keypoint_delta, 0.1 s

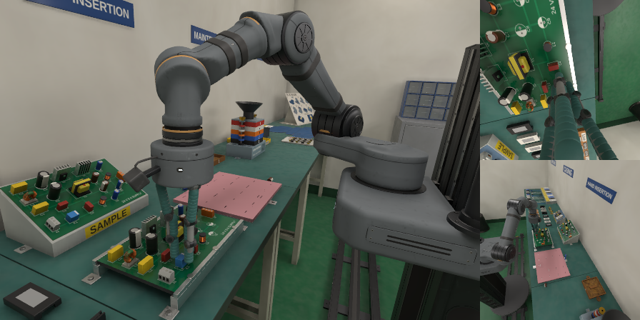R -86 299 423, 1 100 -2, 99 -1 11, 18. Base. Camera 353, 1 28 96, 100 -5 0

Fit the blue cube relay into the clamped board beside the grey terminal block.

R500503500504500500496500500 B500500500
